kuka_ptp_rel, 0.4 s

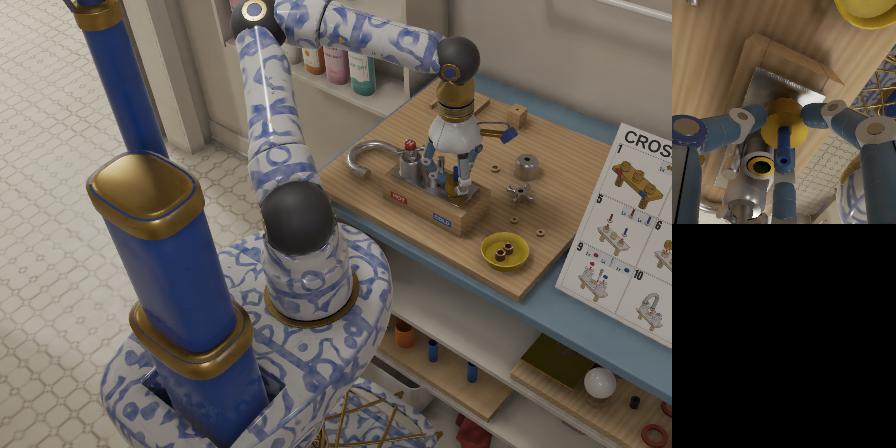R joints -57 62 -98 128 63 79 117, 388 -62 856, 0 0 -100, -99 13 0, 29, tips 0 -23 146, 20 11 146, -19 11 146. Torso joints 431. Base. Camera -485 -652 1799, 49 52 -70, 65 -76 -10

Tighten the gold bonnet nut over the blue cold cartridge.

PTP_REL {A1 -0.13, A2 0.26, A3 -0.29, A4 -0.01, A5 0.07, A6 0.21, A7 2.80}
GRIP(35.3)
SET_thumb({thumb_x 0.0, thumb_y -21.4, thumb_z 8.8})
SET_index({index_x 27.6, index_y 13.1, index_z 14.4})
SET_middle({middle_x -24.0, middle_y 15.5, middle_z 13.5})
